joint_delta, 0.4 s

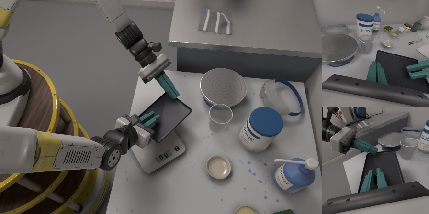R joints 7 46 15 117 107 31 13, 625 96 111, 36 76 -55, 90 -43 0, 12. L joints 33 41 14 115 104 31 18, 685 197 111, 66 -48 -58, -59 -81 0, 2. Camera 731 -297 847, -10 51 -86, 99 14 -3

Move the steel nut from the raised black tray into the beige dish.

R511453511493448483583488 L500500500500499500501498
